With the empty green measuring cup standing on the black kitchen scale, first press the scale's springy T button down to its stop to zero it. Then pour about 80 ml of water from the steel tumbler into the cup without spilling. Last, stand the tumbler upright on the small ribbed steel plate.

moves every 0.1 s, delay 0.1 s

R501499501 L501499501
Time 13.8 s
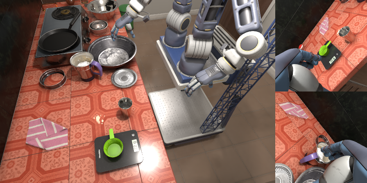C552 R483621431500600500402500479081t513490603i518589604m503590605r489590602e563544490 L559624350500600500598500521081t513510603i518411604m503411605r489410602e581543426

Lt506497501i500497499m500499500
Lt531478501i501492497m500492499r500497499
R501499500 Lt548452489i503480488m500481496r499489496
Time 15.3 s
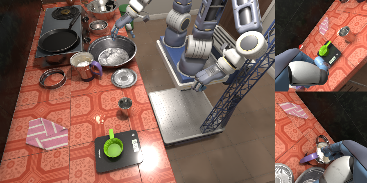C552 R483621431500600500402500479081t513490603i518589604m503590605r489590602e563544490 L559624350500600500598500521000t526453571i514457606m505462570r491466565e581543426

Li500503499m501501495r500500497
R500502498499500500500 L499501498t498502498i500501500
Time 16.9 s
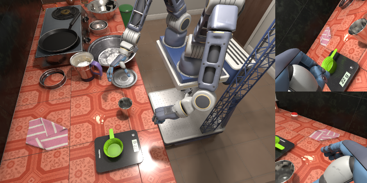C552 R477657394518576437404499471081t513490603i518589604m503590605r489590602e526558464 L519657331482598498598518498000t518463567i514460605m506464562r492467556e566557383

R504524491481502494500 L468539500501502503500
R505521495482502495500 L470540503501501502500
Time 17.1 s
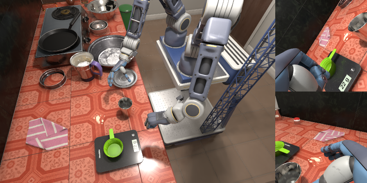C552 R478664390520563425404499473081t513490603i518589604m503590605r489590602e515566460 L509667331478598499598522496000t518463567i514460605m506464562r492467556e561565372

R505517499484502495500e475527489 L471540506500501502500
R504512500488502496500e482521491 L475536507500501502500
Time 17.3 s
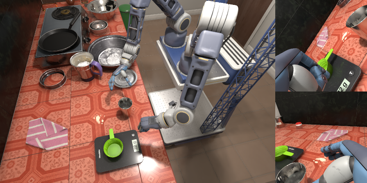C552 R478667389521554419403499474081t513490603i518589604m503590605r489590602e512570459 L504674331477597500597523496000t518463567i514460605m506464562r492467556e559568369

R503508500492501498500 L480531508501500501500
R502504501496501499500 L486523507501500501500
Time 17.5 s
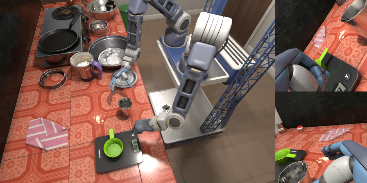C552 R479670388521545413403500476081t513490603i518589604m503590605r489590602e507576456 L497684333476597500597524495000t518463567i514460605m506464562r492467556e554576363

L491516505
L496508503500500500500
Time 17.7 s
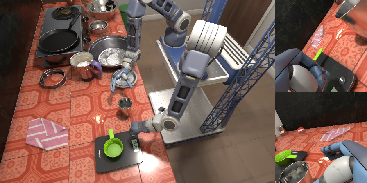C552 R479671388521543412403500477081t513490603i518589604m503590605r489590602e506576456 L495688334476597501597524495000t518463567i514460605m506464562r492467556e553578362

hold
hold
